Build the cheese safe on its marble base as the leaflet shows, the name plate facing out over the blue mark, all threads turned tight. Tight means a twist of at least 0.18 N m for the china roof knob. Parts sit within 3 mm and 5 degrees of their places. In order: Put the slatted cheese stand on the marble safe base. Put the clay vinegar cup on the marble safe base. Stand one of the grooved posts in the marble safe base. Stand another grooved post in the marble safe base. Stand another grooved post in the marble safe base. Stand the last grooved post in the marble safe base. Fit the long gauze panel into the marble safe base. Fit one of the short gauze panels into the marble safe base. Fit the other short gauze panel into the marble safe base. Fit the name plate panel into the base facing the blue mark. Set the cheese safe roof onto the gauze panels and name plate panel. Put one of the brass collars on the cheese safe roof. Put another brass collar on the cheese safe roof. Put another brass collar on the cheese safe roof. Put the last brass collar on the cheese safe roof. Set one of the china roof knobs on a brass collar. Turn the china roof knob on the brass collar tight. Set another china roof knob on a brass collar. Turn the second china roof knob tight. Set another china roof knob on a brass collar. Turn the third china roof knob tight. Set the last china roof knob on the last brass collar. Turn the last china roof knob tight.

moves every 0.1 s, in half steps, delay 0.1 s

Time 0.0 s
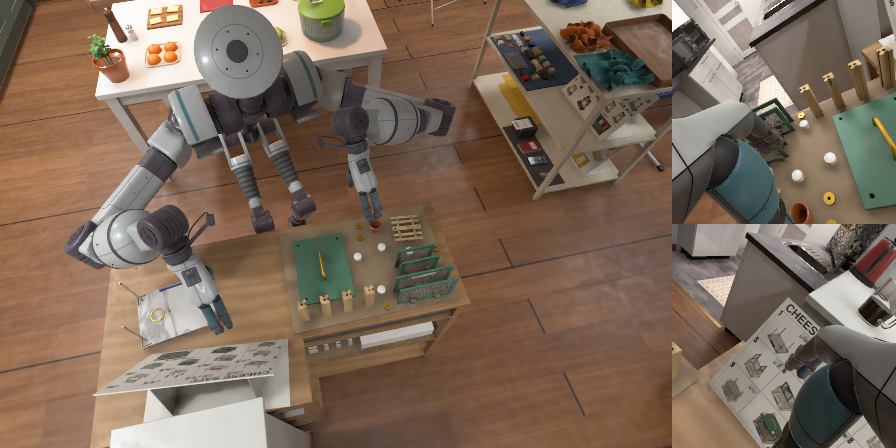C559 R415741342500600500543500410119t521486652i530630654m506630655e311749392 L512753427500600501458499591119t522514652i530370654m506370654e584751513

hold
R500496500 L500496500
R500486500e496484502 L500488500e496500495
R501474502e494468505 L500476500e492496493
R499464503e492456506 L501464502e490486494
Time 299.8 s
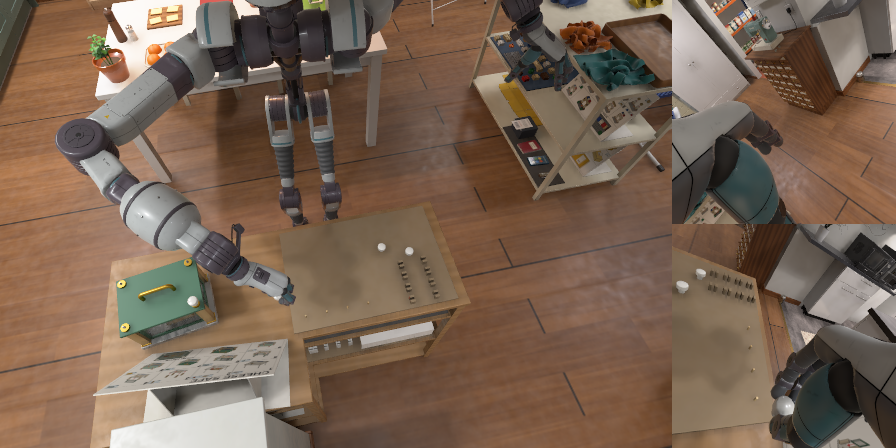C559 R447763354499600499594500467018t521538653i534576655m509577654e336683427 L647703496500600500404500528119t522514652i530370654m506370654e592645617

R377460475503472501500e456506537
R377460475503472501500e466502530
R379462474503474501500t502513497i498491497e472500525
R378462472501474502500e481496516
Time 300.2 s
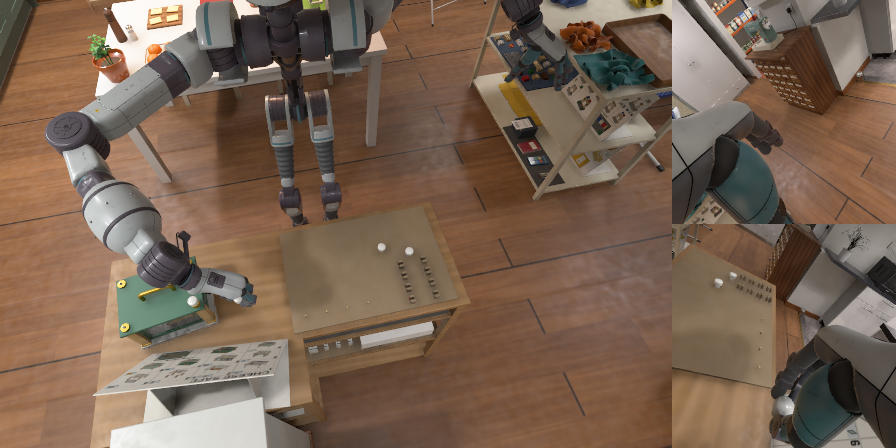C559 R421754349500600499599500486018t521538653i534576655m509577654e326685435 L647703496500600500404500528119t522514652i530370654m506370654e592645617

R376466473501472502500e487496511
R374474474503472501500e495498504
R372488475503472501500e502502499
R372500473501472502500e509502491
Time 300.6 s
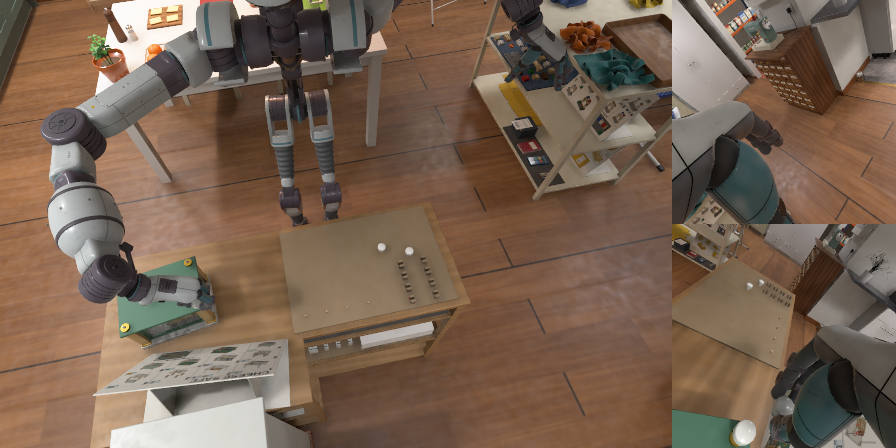C559 R395748344501600499600499506018t521537653i534575655m509577654e322685439 L648703496500600500404500528119t522514652i530370654m506370654e592645617

R372510473502472504500e517504485
R373512472502472504500e526506476
R374514474502472504500e535506467
R377518475502474504500e544506463
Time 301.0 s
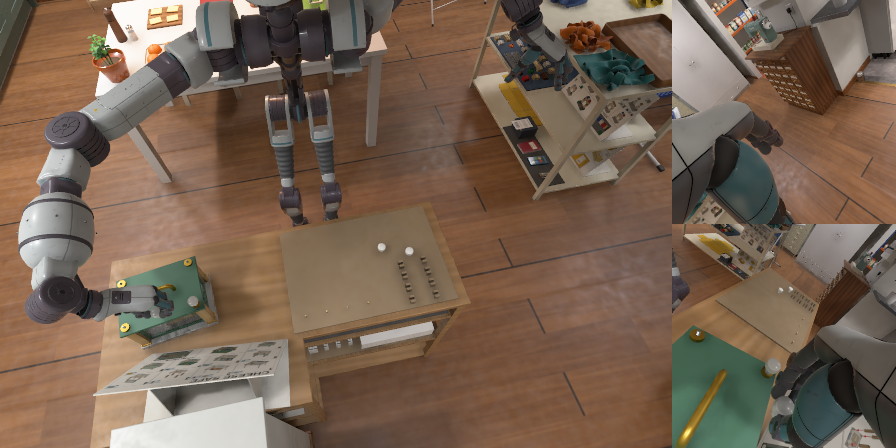C559 R368749338501600499596499526018t521537653i534575655m509577654e325686437 L647703496500600500404500528119t522514652i530370654m506370654e592645617

R387518477502476504500e558506454
R409520482500480504500e558508454
R440522487500486504500e551508464
R468520493500490504500
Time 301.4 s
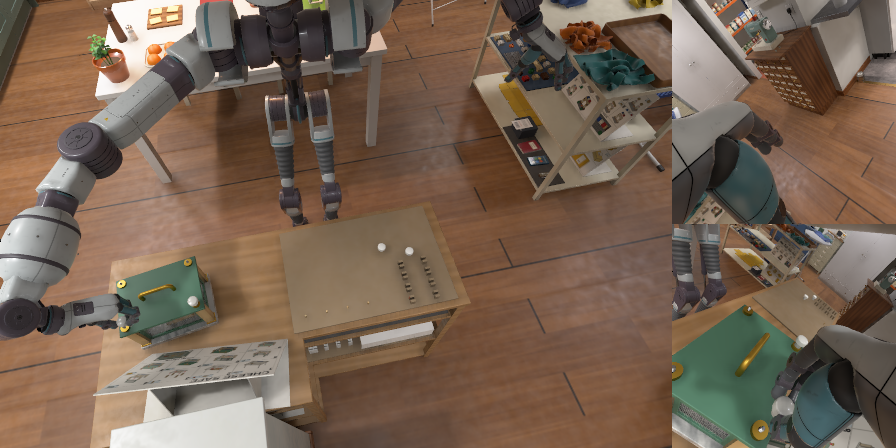C559 R346753334502600499591499541018t521537653i534575655m509577654e335688428 L647703496500600500404500528119t522514652i530370654m506370654e592645617

R488510497
hold
R498500501
hold
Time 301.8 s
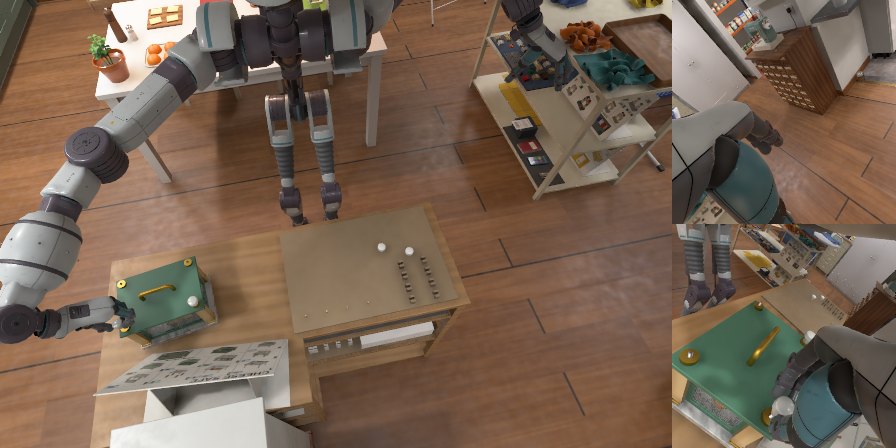C559 R343755333500600499590500544018t521537653i534575655m509577654e339689425 L648703496500600500404500528119t522514652i530370654m506370654e592645616

R500504500
R502510499503502501500
R500512500
R501510502
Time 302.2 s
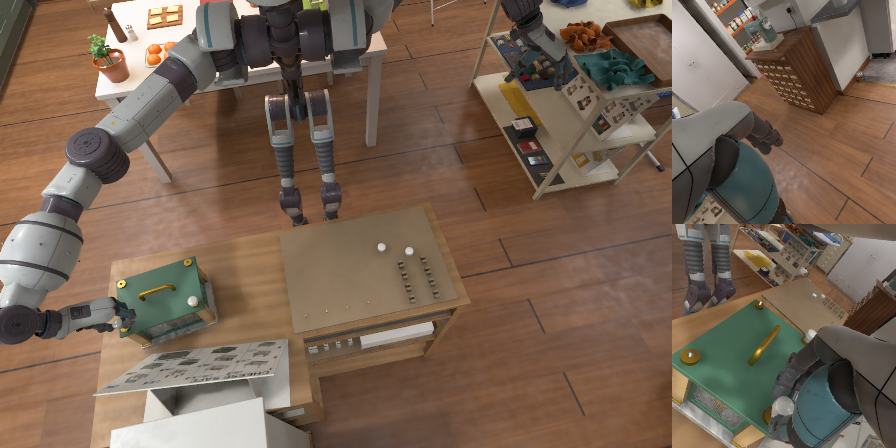C559 R343756333500600500590500543018t521537653i534575655m509577654e340689425 L648703496500600500404500528119t522514652i530370654m506370654e592645616

R501510502
R500512500
R500510500
hold
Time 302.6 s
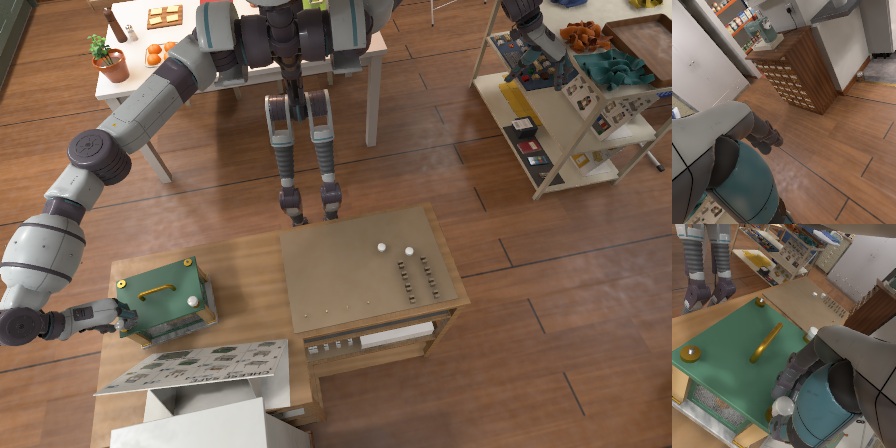C559 R343758334500600500590500543018t521537653i534575655m509577654e341691424 L647703496500600500404500528119t522514652i530370654m506370654e592645617

hold
hold
R498502501500522500500
R497502499500550500500
R497502499497578499500e392496584
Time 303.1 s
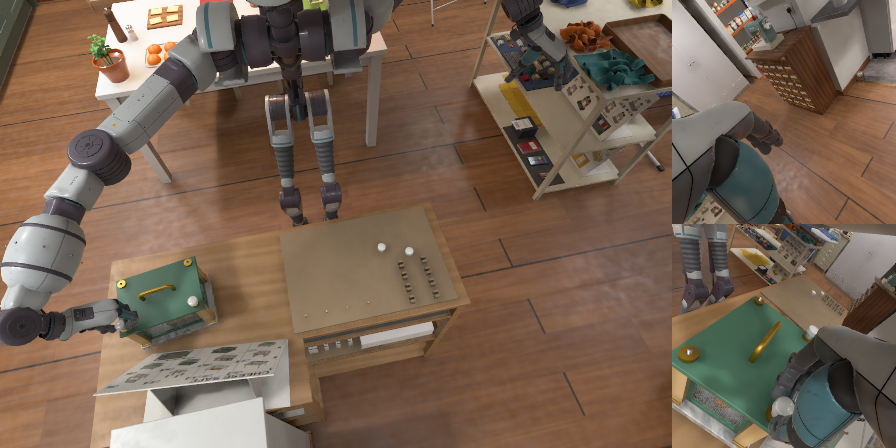C559 R344759333499600500592501538018t521537653i534575655m509576654e338691426 L648703496500600500404500528119t522514652i530370654m506370654e592645617

R496502502497596499500
R496500502496602497500e385486611
R498500501496600497500
R498500501496590497500
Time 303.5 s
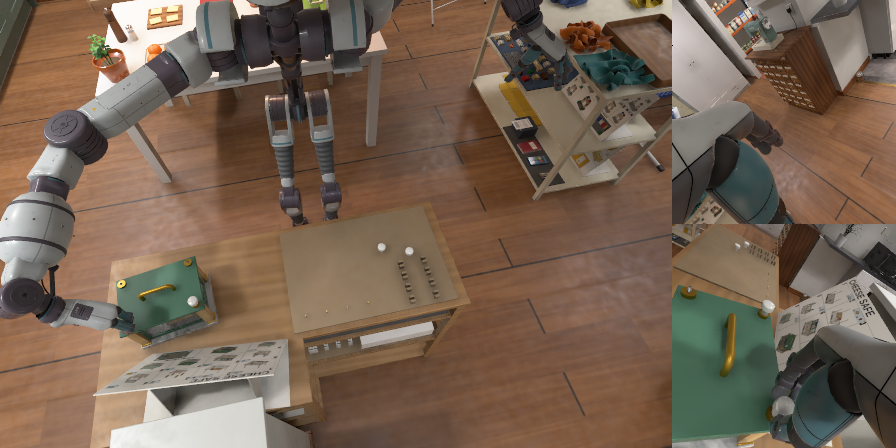C559 R343758333498600501597502475018t521537653i534575655m509577654e317689445 L647703496500600500404500528119t522514652i530370654m506370654e592645617

R498500501496580497500
R498500501496574497500e459476558
R500500500495568498500
R500500500496562500500
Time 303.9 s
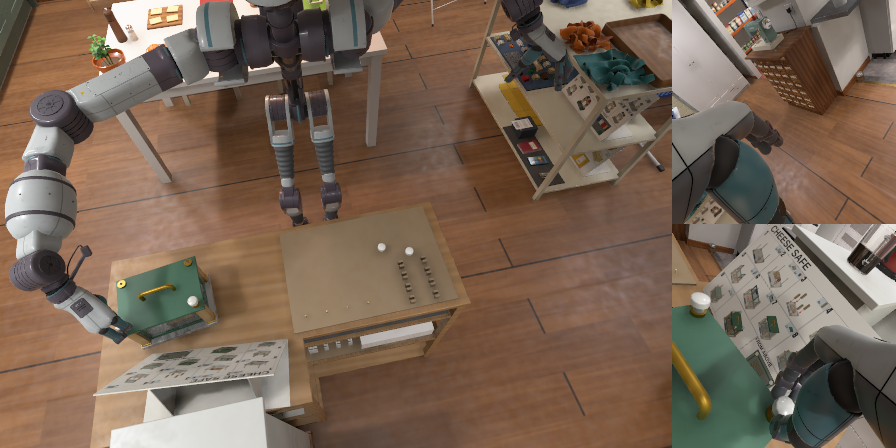C559 R343758333499600502565502424018t521537653i534575655m509577654e305685459 L648703496500600500404500528119t522514652i530370654m506370654e592645617

R500500500497560499500
R500500500500560500500
R501500502500560500500
R500500500499560503500
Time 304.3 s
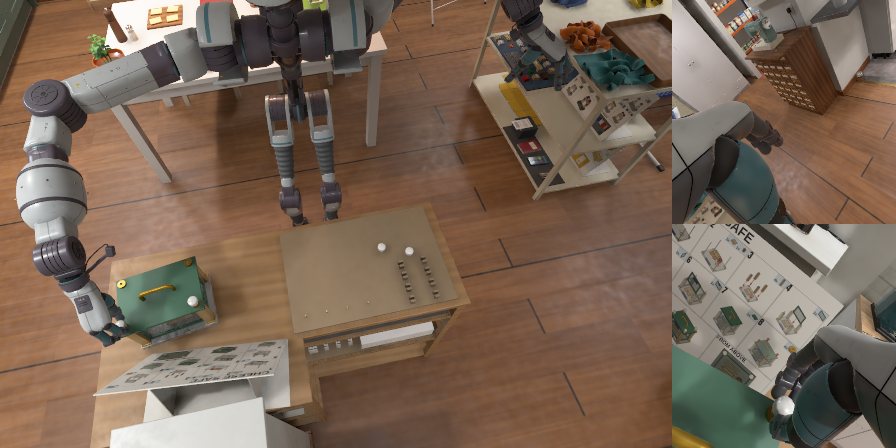C559 R344758334500600501525501403018t521537653i534575655m509577654e302682465 L648703496500600500404500528119t522514652i530370654m506370654e592645617

R500500500499562503500t504513496
R500500500499568503500
R500500500500576500500e520494468
R500500500501584502500
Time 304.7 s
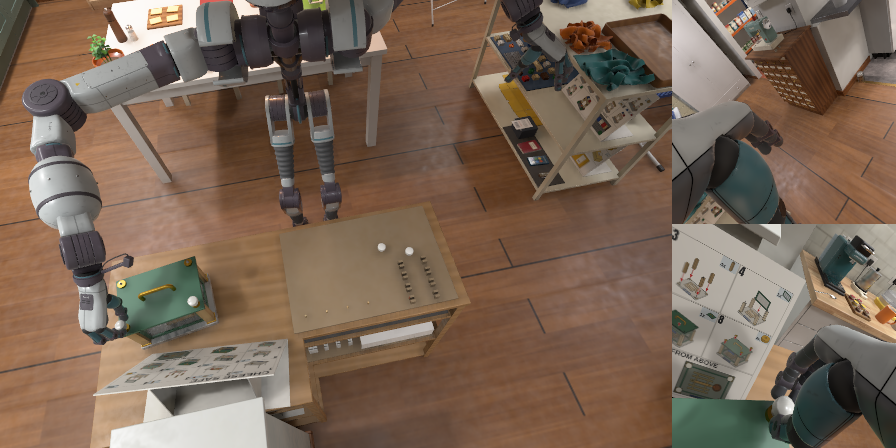C559 R344758334500600501479501402018t522537653i534575655m509577654e303681463 L648703496500600500404500528119t522514652i530370654m506370654e592645616

R502500499502594504500
R502500499502602504500e556498424
R501500497502606504500
R501500497504608503500e580504408
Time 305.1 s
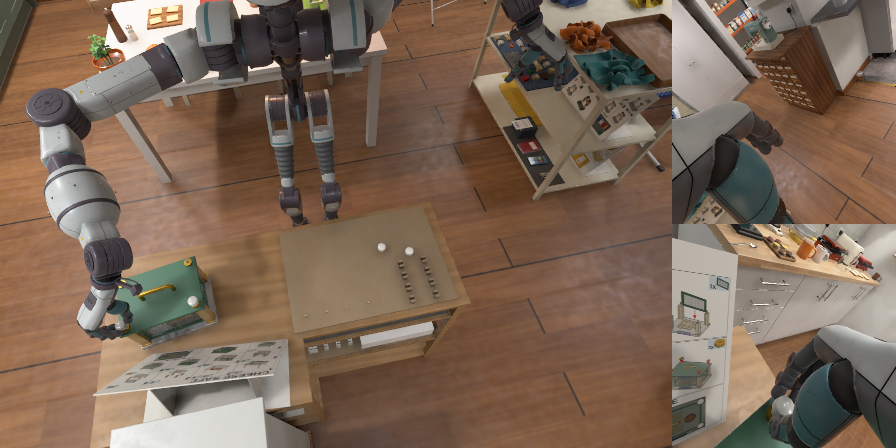C559 R344758334502600500423501437018t522537653i534575655m509576654e310681452 L648703496500600500404500528119t522514652i530370654m506370654e592645616

R501500497504608503500
R501500497504608503500e589514417
R501500497504608503500
R501498497504608503500
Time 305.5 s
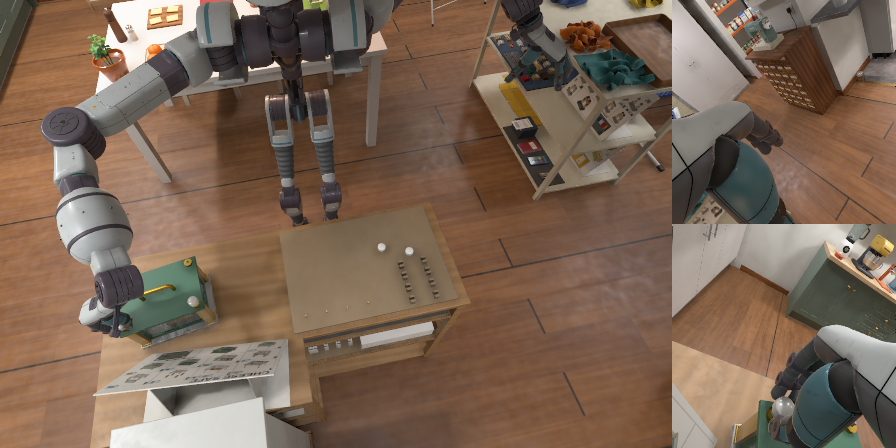C559 R343759333502600499401502511018t521536653i534574655m509576654e326683435 L648703496500600500404500528119t522514652i530370654m506370654e592645616

R501500497503608501500e593524435
R499500498504596500500e588502444
R499498498504558500500
R501498497502522499500
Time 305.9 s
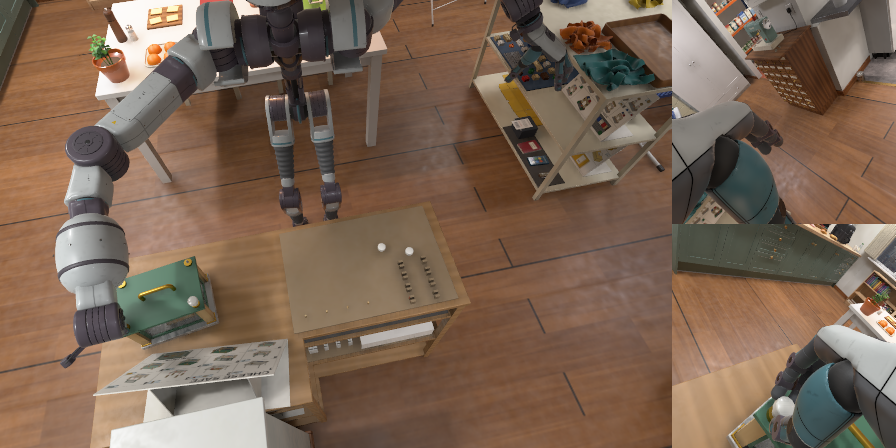C559 R343759333501600500436501576018t521537653i534574655m509576654e344686422 L648703496500600500404500528119t522514652i530370654m506370654e592645616

R499498498500504500500
hold
Rt503510498i499494498m500497499
Rt501503500i500498500m500499500
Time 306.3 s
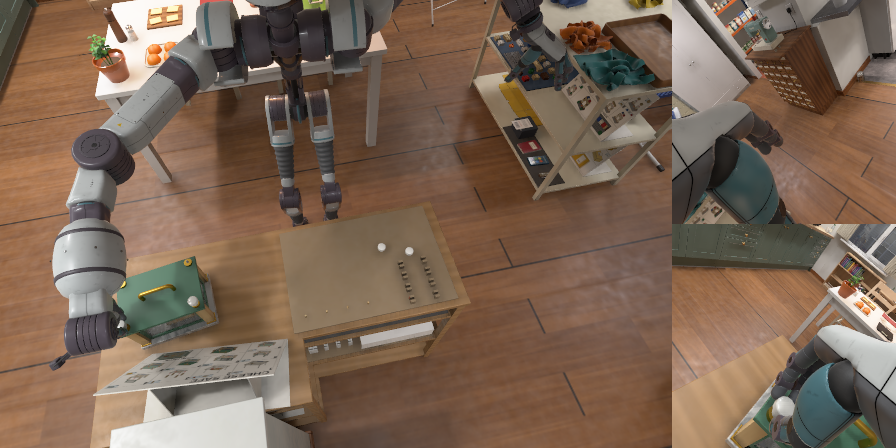C559 R343759333500600500443500582018t521537653i534575655m509577654e347687420 L648703496500600500404500528119t522514652i530370654m506370654e592645617

R500498500501496497500t500499500i500501500m500501500
R500500500501488497500
R499500498499472498500t500499500i500501500m500501500
R500500500500438500500i500501500m500501500e453474527
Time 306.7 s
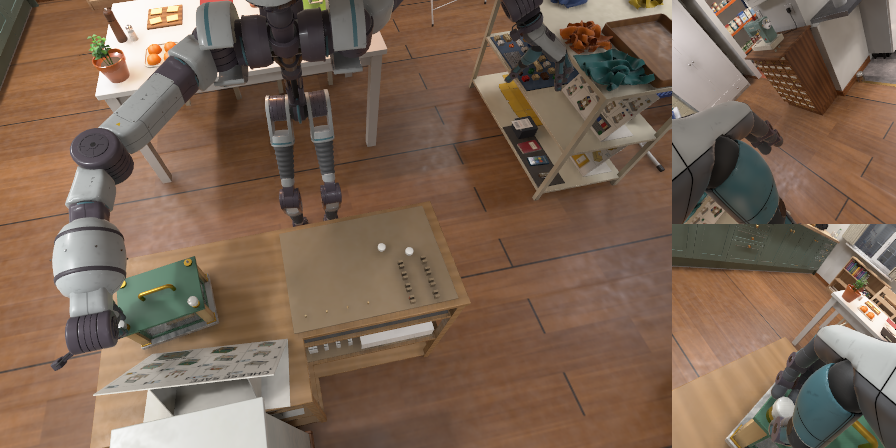C559 R343759333501600501438500579021t520535653i534576655m509578654e346686421 L648703496500600500404500528119t522514652i530370654m506370654e592645616

R498500501500406500500t500497500i500503500m500504500
R501500502500392500500t501495500i500508500m500507500e417464558
R502500504499390498500
R501498502499390498500t501498500i499505500m500503500
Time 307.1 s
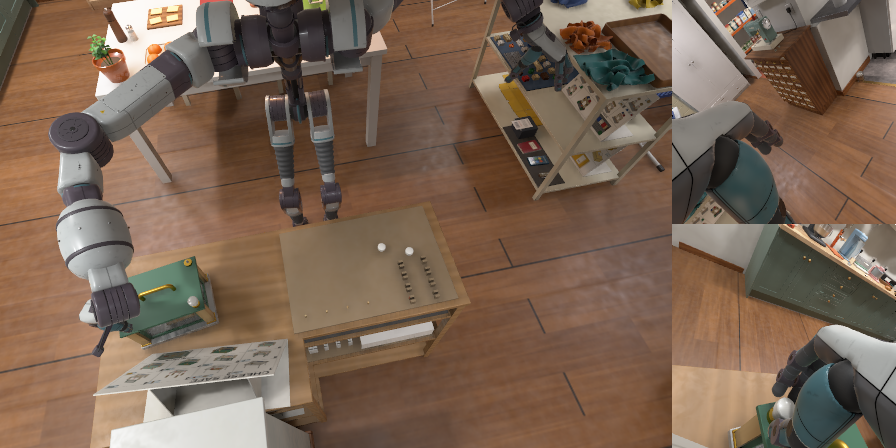C559 R343759333500600502403500523030t521532653i534582655m509584654e333680429 L648703496500600500404500528119t522514652i530370654m506370654e592645616

R499500503499390498500e413484582
R501500502498390496500t500501500
R501500502498392496500e423496588
R499500503498396496500
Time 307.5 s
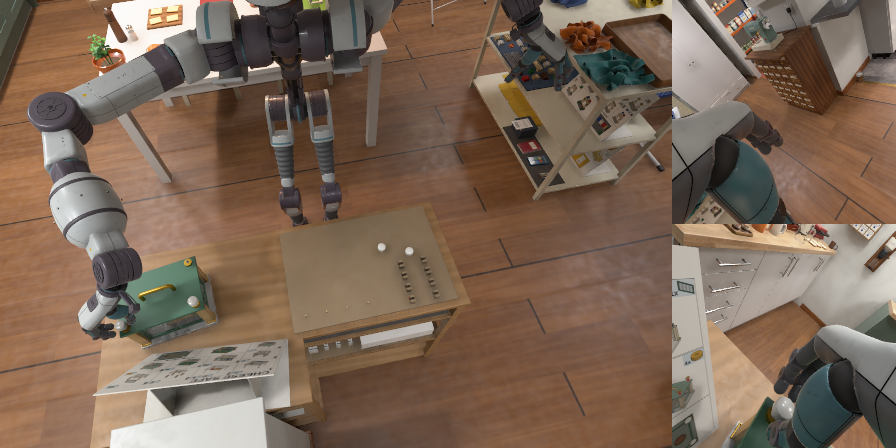C559 R344758333499600502417501445033t521531653i533585655m509585654e316677445 L648703496500600500404500528119t522514652i530370654m506370654e592645617

R498500501498400496500e443502579
R497498499498410496500e461494557
R497498499497422495500
R499498498497430495500
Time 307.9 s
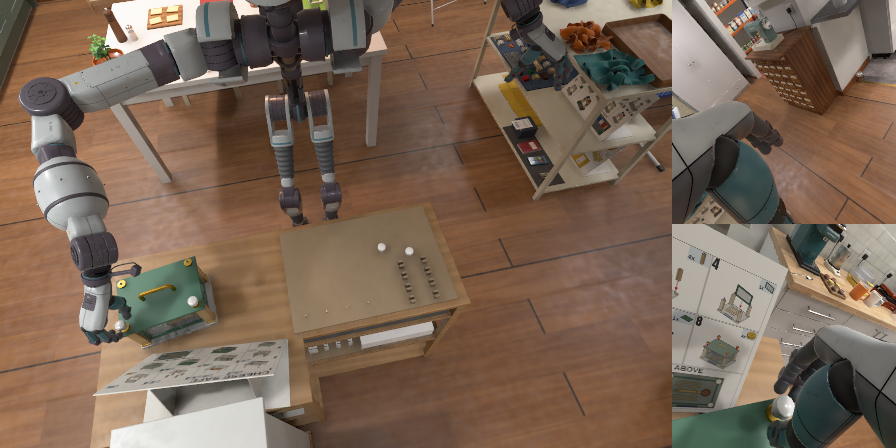C559 R344758334498600502472501404033t521531653i533585655m509585654e305676460 L647703496500600500404500528119t522514652i530370654m506370654e592645617

R497500499498436496500
R497498499500440496500
R497500499501442497500e499502503
R496500497499444498500
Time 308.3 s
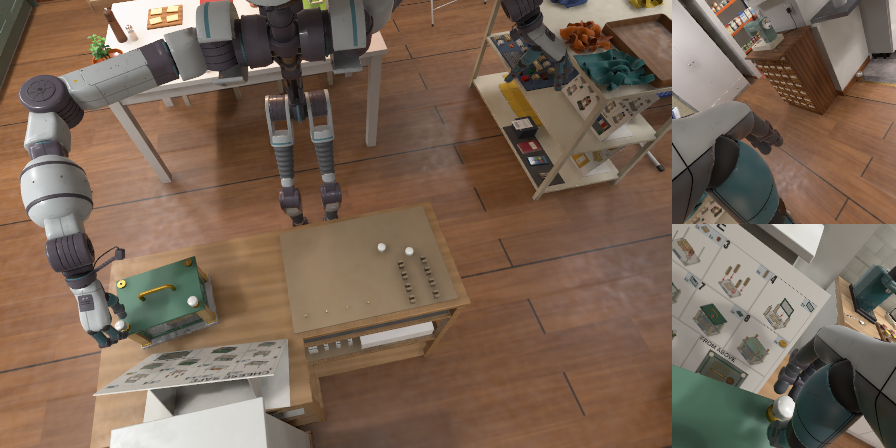C559 R344759334498600501519502402033t521531653i533585655m509585654e302678464 L648703496500600500404500528119t522514652i530370654m506370654e592645617

R498496496500442496500e506524490
R497500499503440496500e510546484
R499500498501440497500
R499504498503436496500
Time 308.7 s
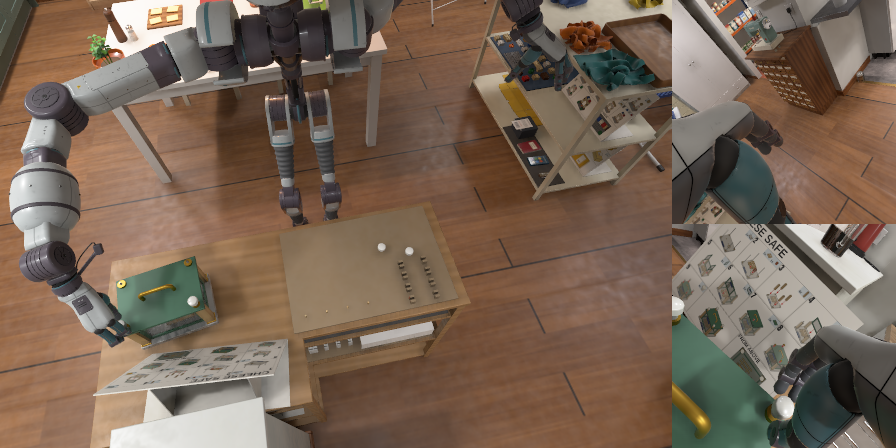C559 R343758334498600500558501419033t521531653i533585655m509585654e303682462 L648703496500600500404500528119t522514652i530370654m506370654e592645617

R499498498503428496500
R500500500501422497500
R500500500501412497500
R500500500502402499500e589516399
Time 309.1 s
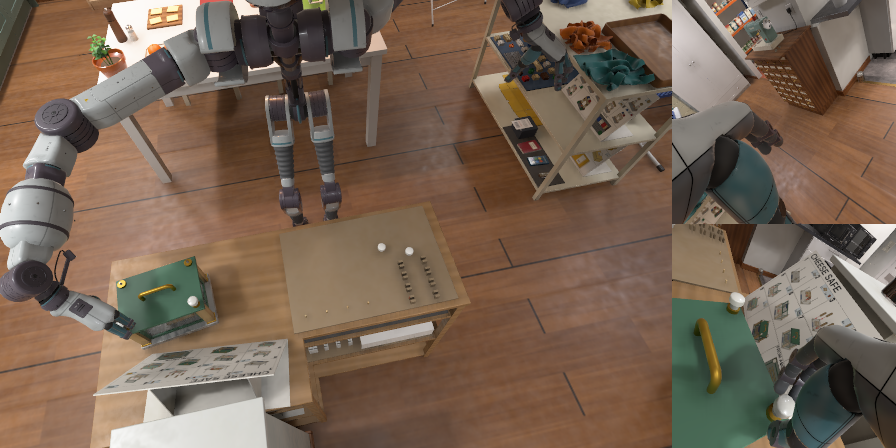C559 R343758334499600499592500461033t521531653i533585655m509585654e310689453 L647703496500600500404500528119t522514652i530370654m506370654e592645616

R504502498504398498500
R503498496503398501500
R505498497503416501500
R504496500504454503500
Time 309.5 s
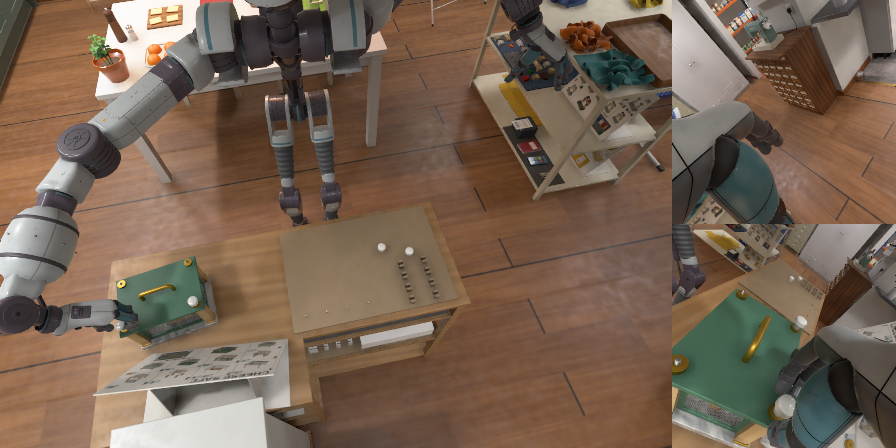C559 R343759334501600498595500532033t521531653i533585655m509585654e330692432 L647703495500600500404500528119t522514652i530370654m506370654e592645616

hold
R499500503504498503500
hold
hold
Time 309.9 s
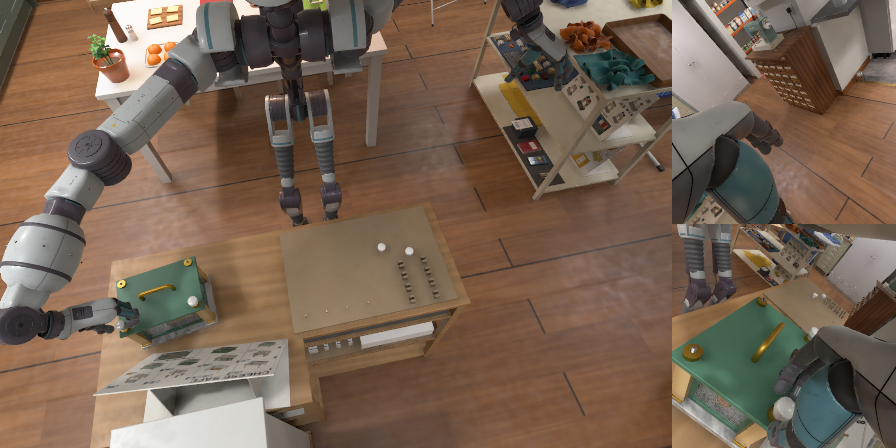C559 R343758334501600499590500544033t521531653i533585655m509585654e340692425 L647703496500600500404500528119t522514652i530370654m506370654e592645616

Rt500503500i500496500m500497500
R502500499502502499500t500505500i500494500m500495500
Rt500505500i500494500
R498502501500504500500t500504500i500493500m500495500
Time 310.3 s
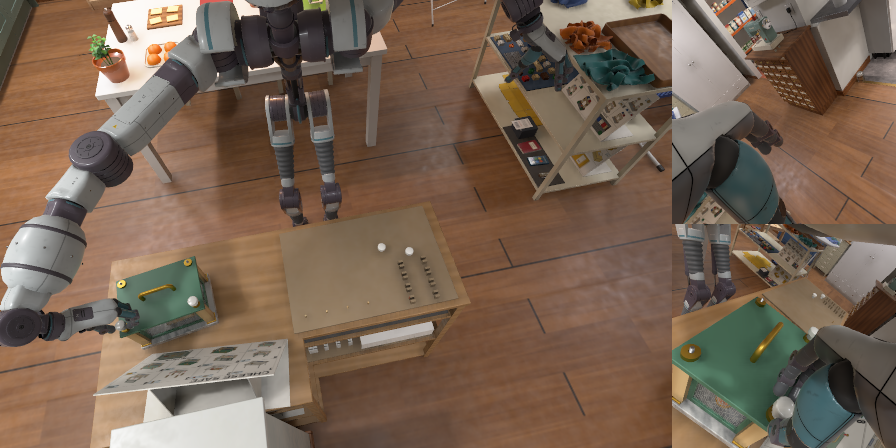C559 R343759334501600500590499543026t521535653i533580655m509582654e341692424 L648703496500600500404500528119t522514652i530370654m506370654e592645616

R497502499500506500500t500499500i500494500m500495500
R500500500500510500500i500493499m500495500e485494510
R500500500500524500500t500503499i500497499m500499499e461492525
R497500499498544501500t501510498i499496498m500498498
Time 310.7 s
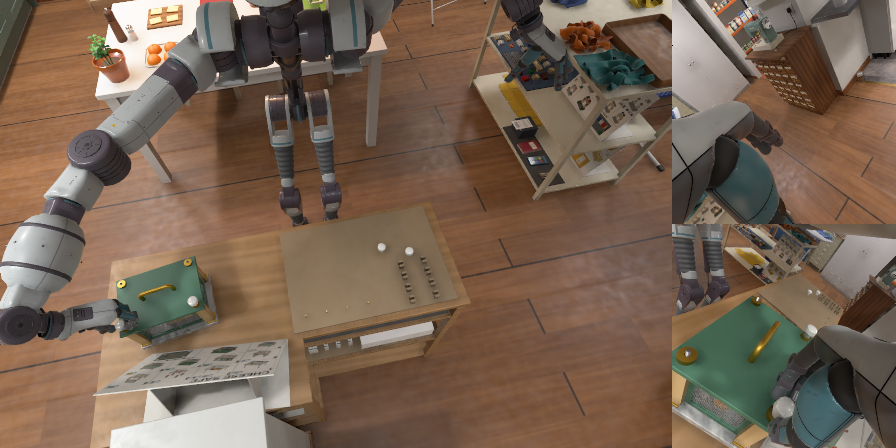C559 R344759334500600500593500538021t521534653i534575655m509577655e339692425 L648703496500600500404500528119t522514652i530370654m506370654e592645617

R497502499498572501500t501515496i499494497m500496497
R497500499498594501500t502514497i499493498m500494498e385494602
R498498501497602499500i498491497
R498498501496600497500
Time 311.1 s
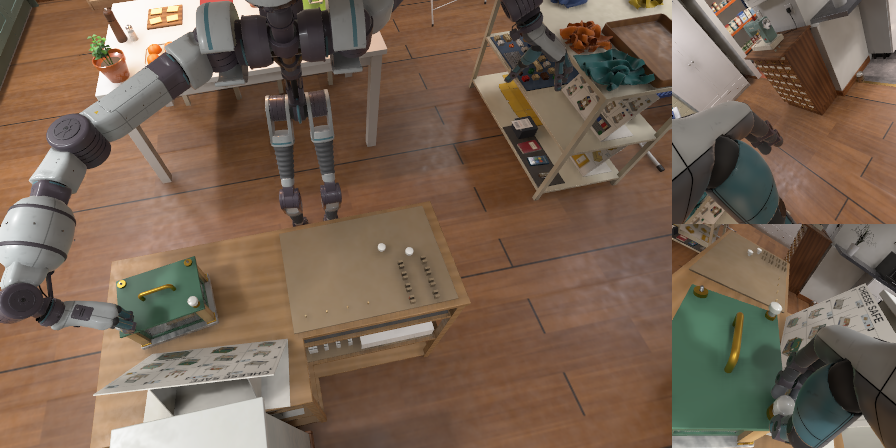C559 R343759334498600502599503483018t521538653i535576655m509578654e321691440 L647703496500600500404500528119t522514652i530370654m506370654e592645617

R500500500496590495500e427480588
R499500498495580498500
R499500498496572500500
R499498498496568497500
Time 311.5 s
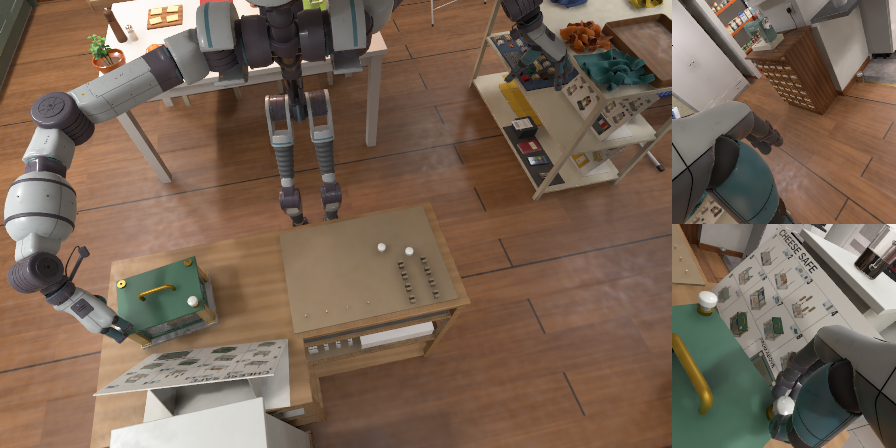C559 R344759334498600502569502428018t522537653i534575655m509577654e307687457 L648703496500600500404500528119t522514652i530370654m506370654e592645617

R499498498496562497500
R497500499497560499500
R498500501498560501500e490480516
R500500500498560501500
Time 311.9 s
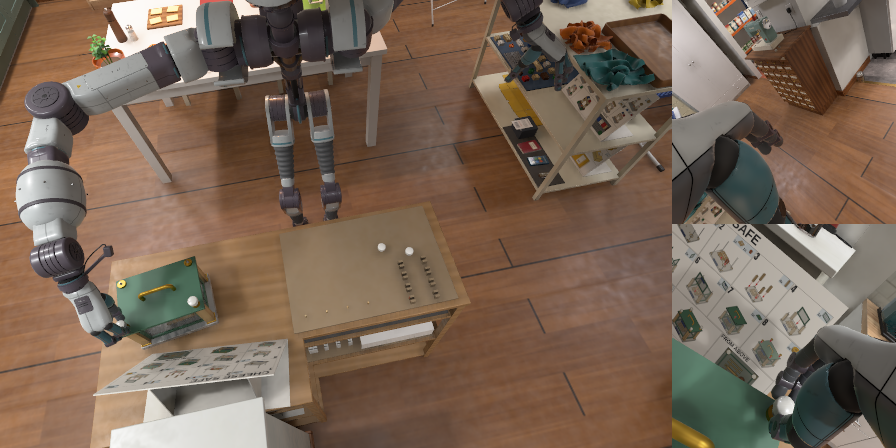C559 R344759334500600501530501405018t522537653i534575655m509577654e302683464 L648703496500600500404500528119t522514652i530370654m506370654e592645617

R500500500498560501500
R499500498500562500500
R499500498501568502500
R499498498499576503500
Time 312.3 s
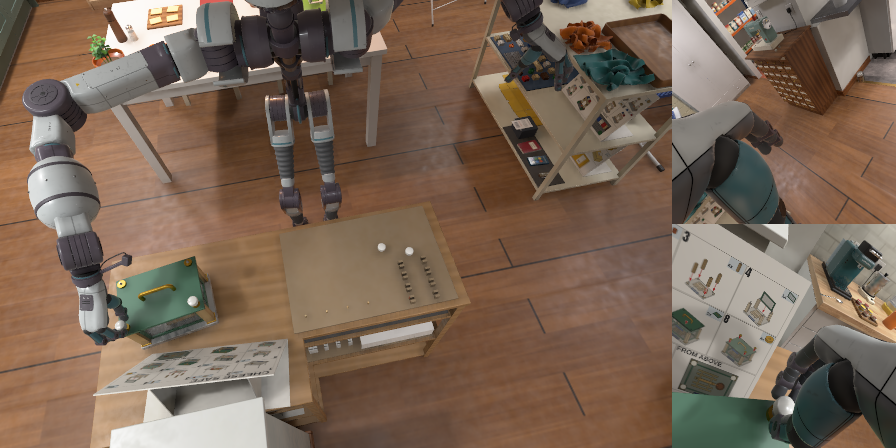C559 R344759334501600501485502401018t522537653i534575655m509577654e302681464 L648703496500600500404500528119t522514652i530370654m506370654e592645616

R499500498499582503500
R499500498501592502500
R497500499501602502500e556498424
R499500498502606504500
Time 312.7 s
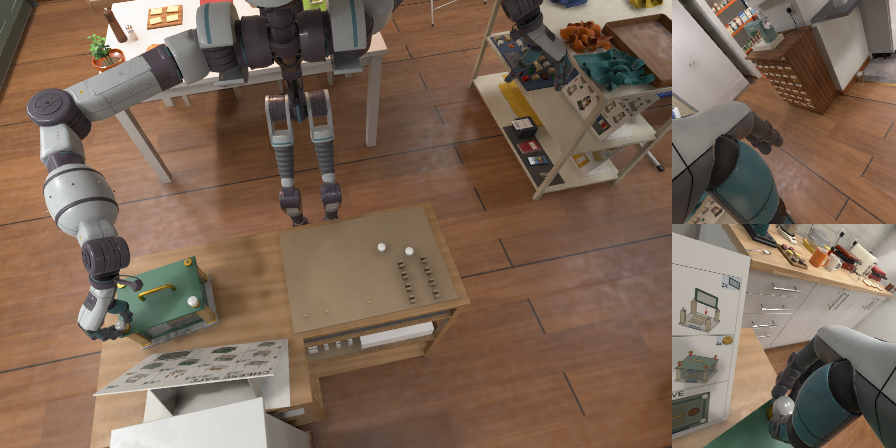C559 R344759333501600501429502430018t522537653i534575655m509577654e307682456 L648703496500600500404500528119t522514652i530370654m506370654e592645616

R499500498502608504500e579502411
R500500500504608503500t500514496i499493498
R500500500504608503500
R500498500504606503500e589520426
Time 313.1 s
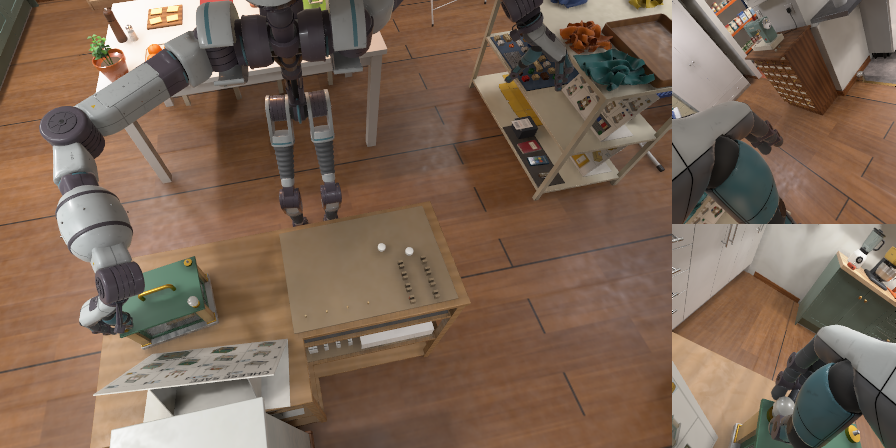C559 R344759333502600500400502501018t521537653i534575654m509577654e322683439 L648703496500600500404500528119t522514652i530370654m506370654e592645616

R500498500503606501500
R500500500503608501500e593514435
R501500502504598500500e588494444
R501498502503558501500t504514496m499495498
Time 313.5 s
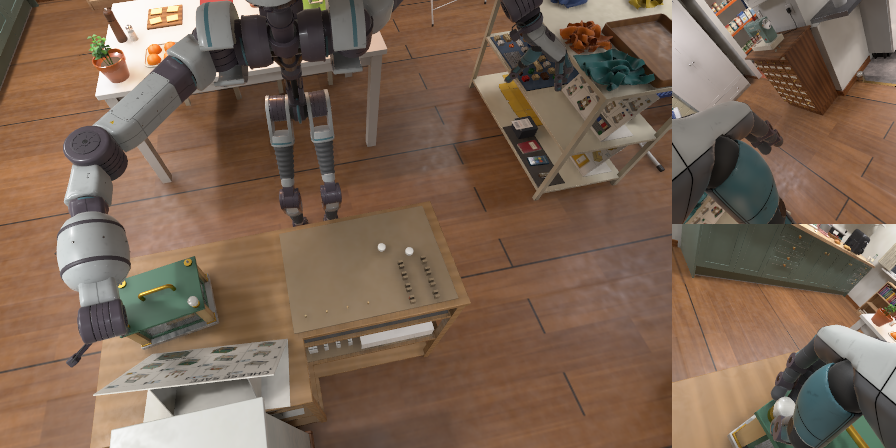C559 R343759333501600500430501572018t519537653i534574654m509577654e340688425 L648703496500600500404500528119t522514652i530370654m506370654e592645616

R500498500502520499500
R501498502
Rt503509498i499496499m500497499
Rt502507498i499497499m500498499
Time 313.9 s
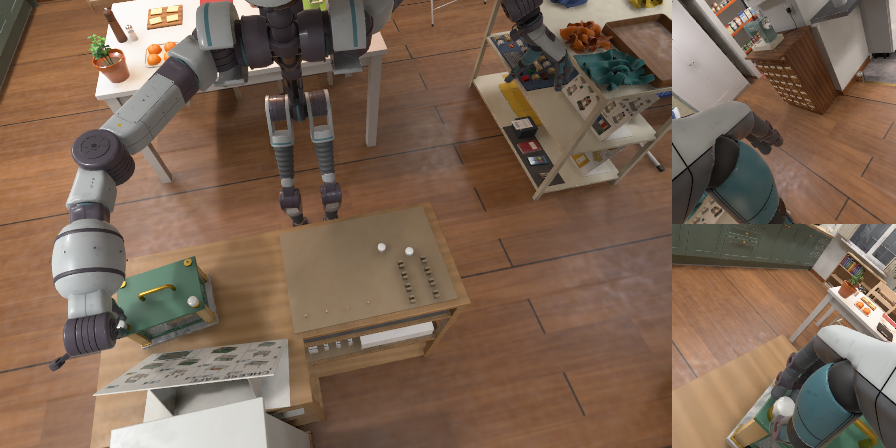C559 R343759333501600501443500582018t520537653i534574654m509577654e346687421 L647703496500600500404500528119t522514652i530370654m506370654e592645616

R500498500t500502500i500499500m500499500
R500498500500496500500t499500500i500500499m500501500
R500498500500488500500i500501500
R500500500500472500500t500500499m500501500e481484511
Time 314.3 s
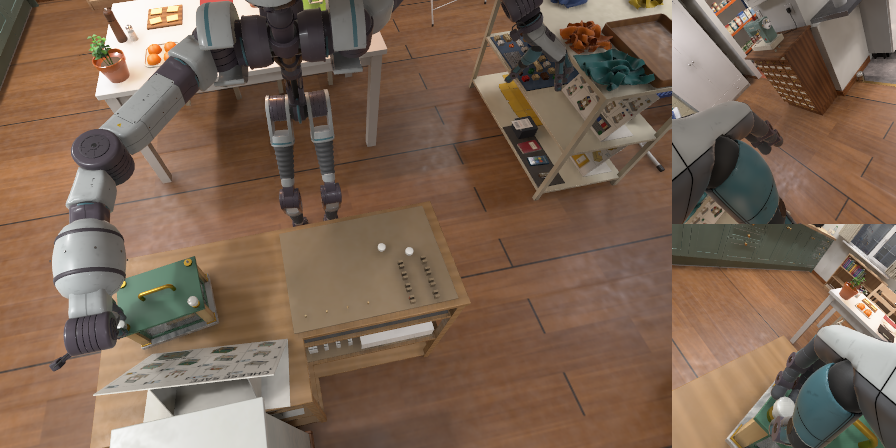C559 R343759333501600501441500581021t520535653i534575654m509578654e346687421 L648703496500600500404500528119t522514652i530370654m506370654e592645616

R500500500500438500500t500499500i500501500m500502500
R500500500500408500500t500497500i500503500m500504500
R501500502499394498500t500495500i500508500m500507500e415468559
R499498503499390498500m500504500
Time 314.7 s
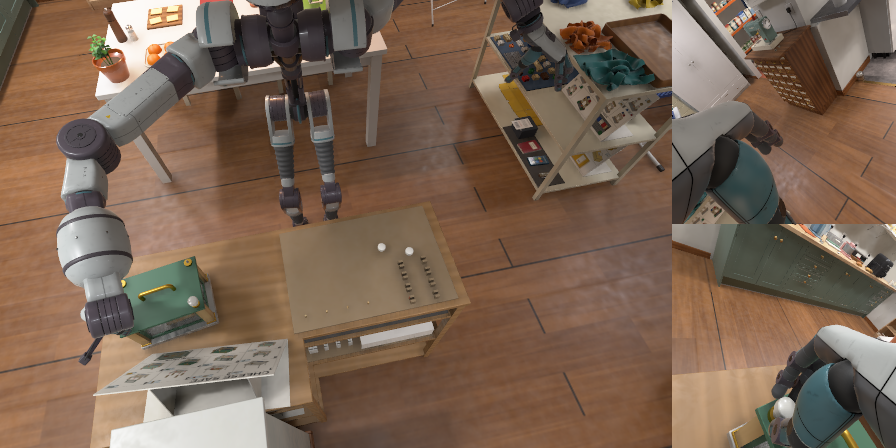C559 R343759333500600502409500542025t520534653i534578655m509581654e338683426 L648703496500600500404500528119t522514652i530370654m506370654e592645616

R499498503499390498500t501498500e410474577
R501502502499390498500t501500500
R500500500498390496500e416490587
R500500500498390496500
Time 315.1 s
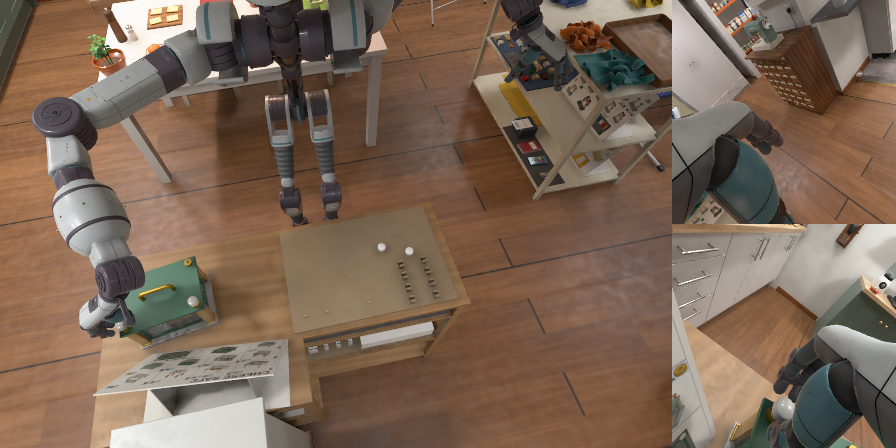C559 R343759333499600503407500463033t521531653i534584655m509585654e320677441 L648703496500600500404500528119t522514652i530370654m506370654e592645617

R501498502498394496500e432502584
R499500503497400495500
R498498501496412495500e458496560
R497498499496424495500
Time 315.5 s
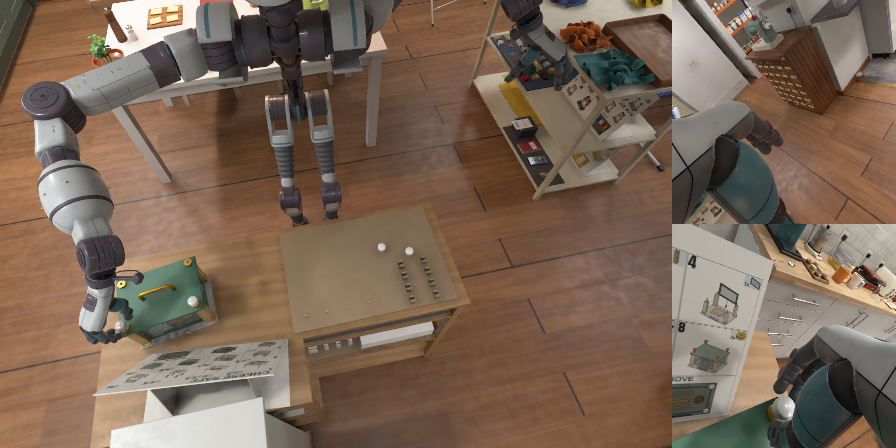C559 R344759334498600503458502409033t521531653i534584655m509585654e307677457 L647703496500600500404500528119t522514652i530370654m506370654e592645617

R499498498498430496500
R497502499500434496500
R499500498500438496500e494502510
R497500499500442496500
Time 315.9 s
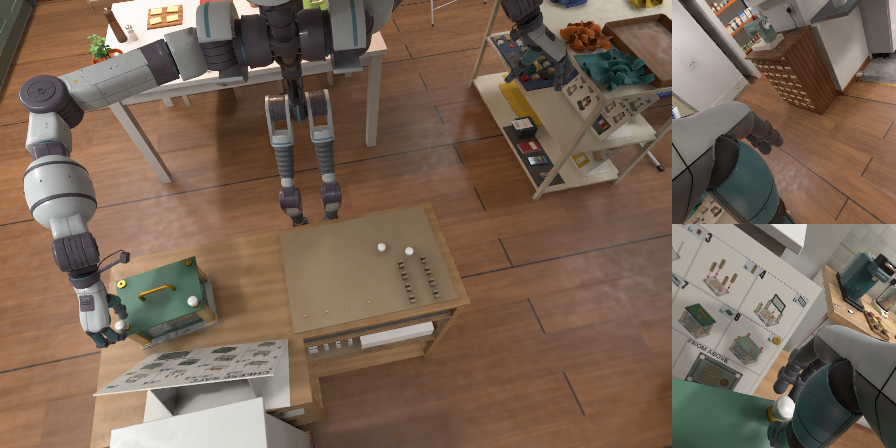C559 R344759333498600502508502400033t521531653i534584655m509585654e303678463 L648703496500600500404500528119t522514652i530370654m506370654e592645617

R497498499498444496500
R498496496498442496500e505530491
R497500499501440497500e511544481
R497502499503440496500
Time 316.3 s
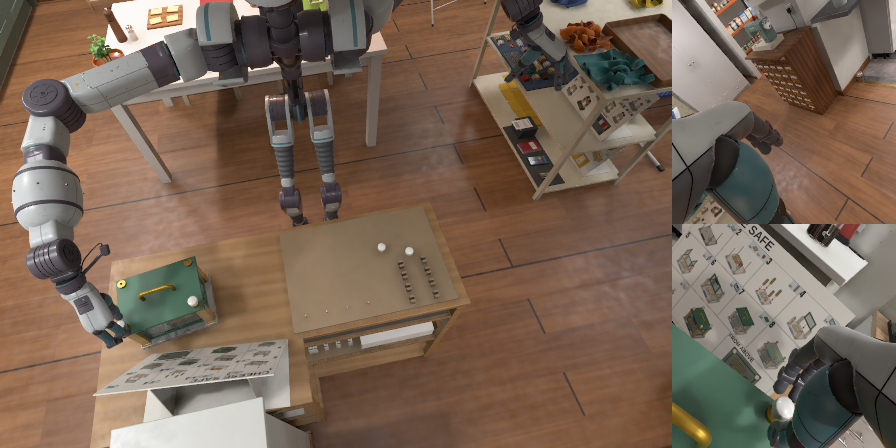C559 R344758333498600500549501413033t521531653i534584655m509585654e303680463 L648703496500600500404500528119t522514652i530370654m506370654e592645616

R500502500503436496500
R500502500501428497500
R500500500501422497500
R500500500502414499500
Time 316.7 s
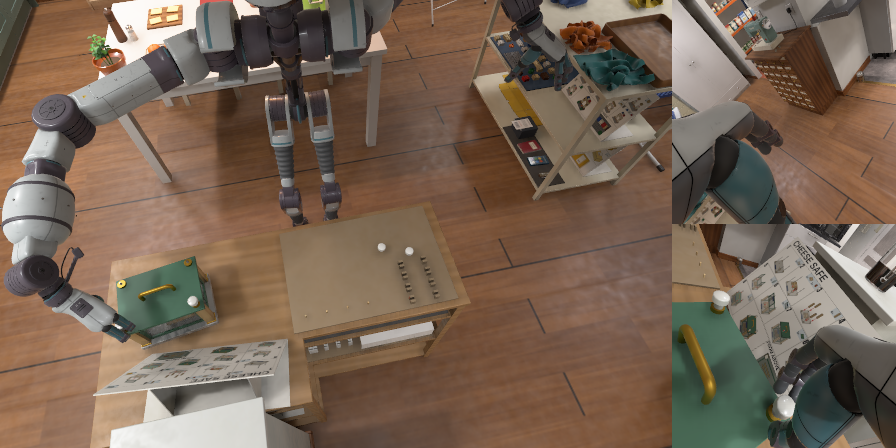C559 R343759334499600500585500447033t521531653i534584655m509585654e307687456 L647703496500600500404500528119t522514652i530370654m506370654e592645616

R502500499502404499500
R502500499504398498500e614508387
R503502496504398500500
R505498496504414503500
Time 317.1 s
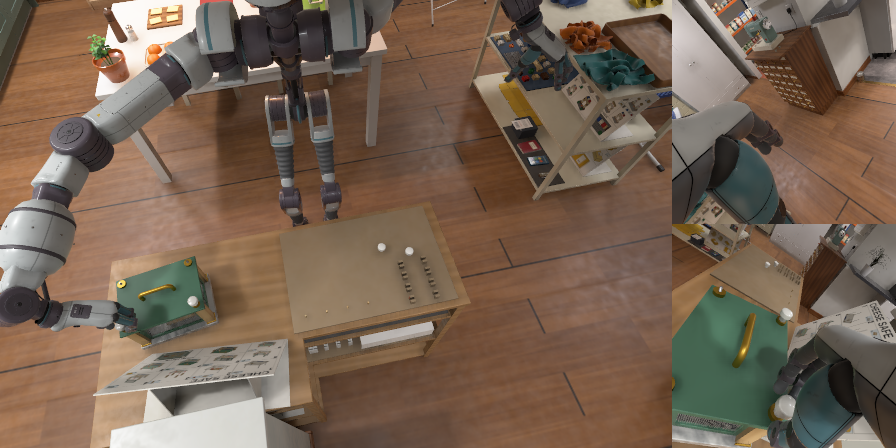C559 R343759334501600498599499515033t521531653i534584655m509585654e324692438 L647703496500600500404500528119t522514652i530370654m506370654e592645616

R506498499504452503500
hold
hold
hold
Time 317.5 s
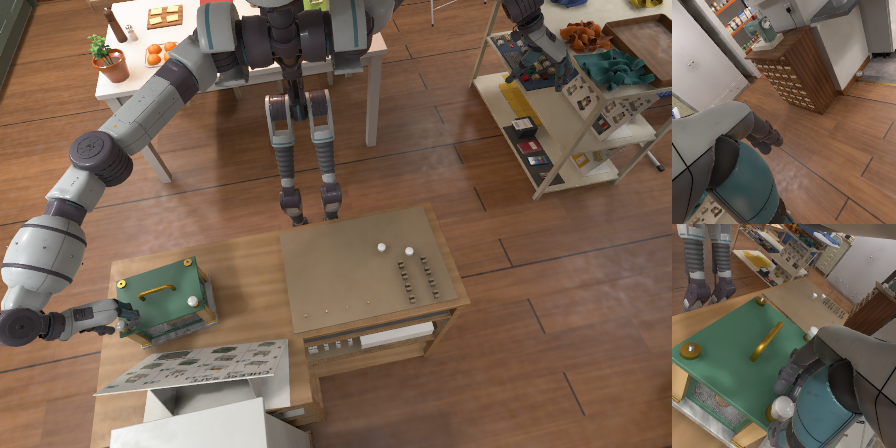C559 R344759333501600499590499544033t521531653i534584655m509585654e340692425 L648703495500600500404500528119t522514652i530370654m506370654e592645616

hold
hold
hold
R502498499
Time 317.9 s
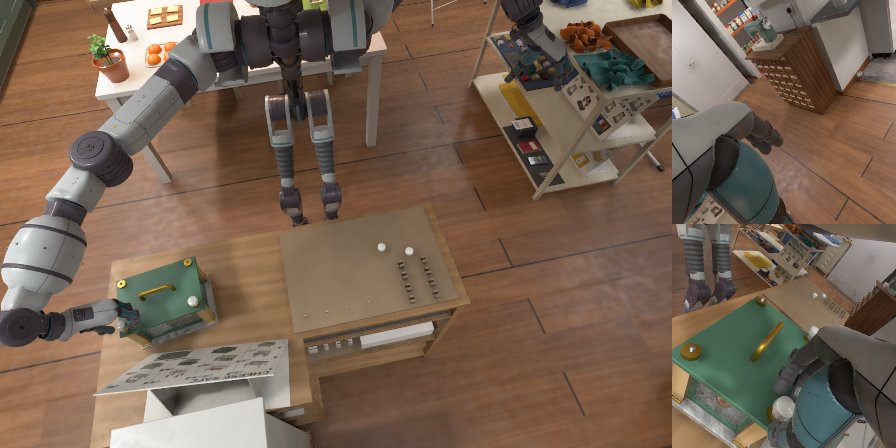C559 R343759333500600500590500544033t521531653i534584655m509585654e341692424 L648703496500600500404500528119t522514652i530370654m506370654e592645617

hold
hold
hold
R500502500i500498500m500499500
R500502500500502500500t500504500i500495500m500496500
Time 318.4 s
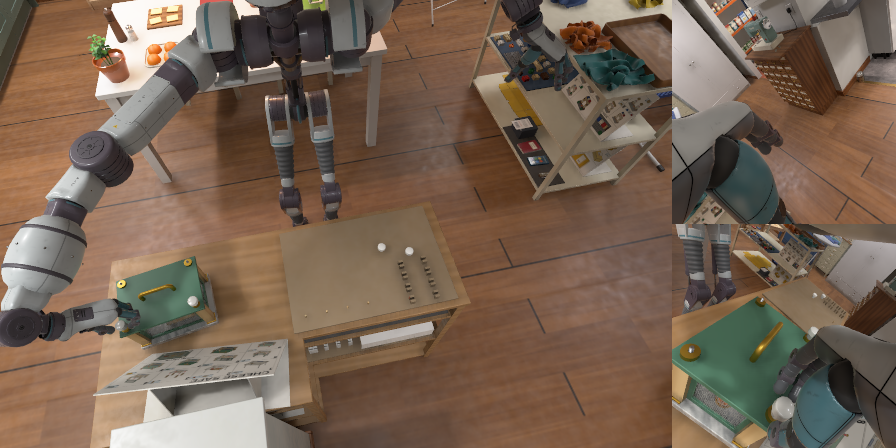C559 R344759333500600500590500544033t521531653i534584655m509585654e341692424 L647703496500600500404500528119t522514652i530370654m506370654e592645616

Ri500494500m500495500
R498500501500504500500t500504500i499494500m500495500
R500502500500506500500t500504500i499494500m500495500
R500502500500510500500i500494500m500495500
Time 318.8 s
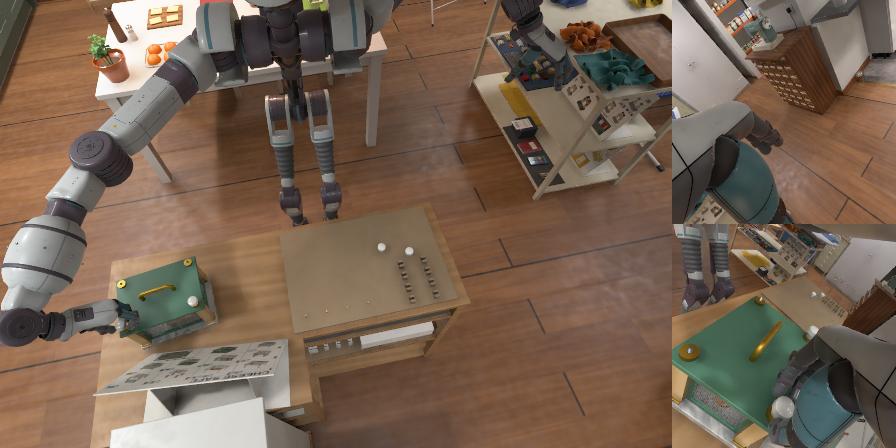C559 R344759333500600500591500542024t521535653i534578655m509580654e341692424 L648703496500600500404500528119t522514652i530370654m506370654e592645617

R500500500500524500500t500499500i500499499m500495500
R499500498500544500500t500502500i500497499m500499500e438496546
R497502499498570501500t501508498i499496498m500498498
R498500501497592499500t502514497i499493498m500496498e383492603
